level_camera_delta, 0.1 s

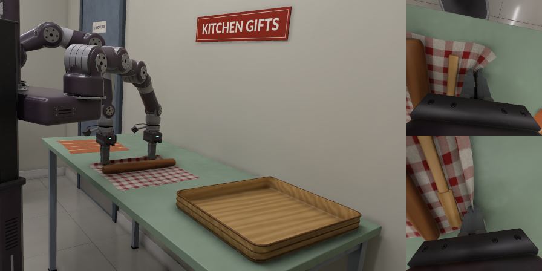R -215 421 1594, 1 100 -1, -60 2 80, 2. L -399 419 1456, 1 100 -1, -60 2 80, 8. Base. Camera 444, 2 18 98, 100 -8 0

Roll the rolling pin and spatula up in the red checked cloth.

R509480485500500500498 L510482485500500500492 B500500500
